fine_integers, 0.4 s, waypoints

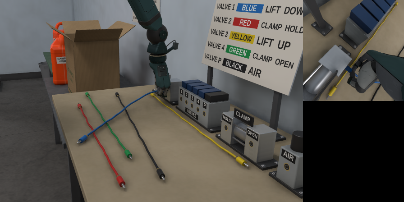R 622 177 42, 4 61 -79, 2 -79 -61, 0, tips 17 36 106, 19 52 108, 7 45 63. Base. Camera 186 -928 406, 33 89 -32, 94 -34 1
62227,17651,4193,-24837,-24,-593,0,1724,3612,10634,1903,5162,10836,662,4474,6288,0,0,0

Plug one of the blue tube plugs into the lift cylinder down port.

63782,17945,4644,-24806,-69,-705,0,2060,5682,9286,2436,3124,9274,661,4445,6269,-10,0,2
